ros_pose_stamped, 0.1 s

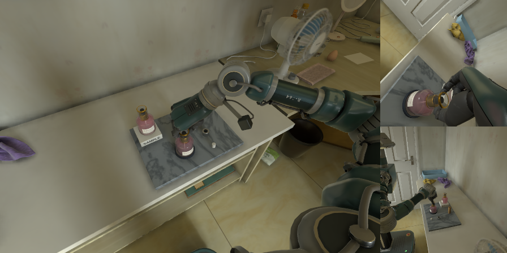R 434 -139 115, 28 7 -96, -7 100 5, 16, tips 15 24 124, 15 65 125, 7 45 63, -11 43 55, -22 42 50. Camera 123 -33 541, 59 -24 -77, -38 -92 0
pose: {position: {x: 0.4341, y: -0.1390, z: 0.1146}, orientation: {x: -0.034, y: 0.989, z: 0.029, w: 0.145}}
gripper: {position: 0.0163}
thumb: {thumb_x: 0.0148, thumb_y: 0.0240, thumb_z: 0.1239}
index: {index_x: 0.0155, index_y: 0.0651, index_z: 0.1251}
middle: {middle_x: 0.0068, middle_y: 0.0454, middle_z: 0.0628}
ring: {ring_x: -0.0105, ring_y: 0.0434, ring_z: 0.0555}
little: {little_x: -0.0222, little_y: 0.0419, little_z: 0.0504}

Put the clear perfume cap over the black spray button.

pose: {position: {x: 0.4343, y: -0.1390, z: 0.1143}, orientation: {x: -0.033, y: 0.988, z: 0.029, w: 0.145}}
gripper: {position: 0.0192}
thumb: {thumb_x: 0.0147, thumb_y: 0.0215, thumb_z: 0.1240}
index: {index_x: 0.0152, index_y: 0.0675, index_z: 0.1255}
middle: {middle_x: 0.0068, middle_y: 0.0447, middle_z: 0.0635}
ring: {ring_x: -0.0103, ring_y: 0.0429, ring_z: 0.0557}
little: {little_x: -0.0216, little_y: 0.0414, little_z: 0.0506}
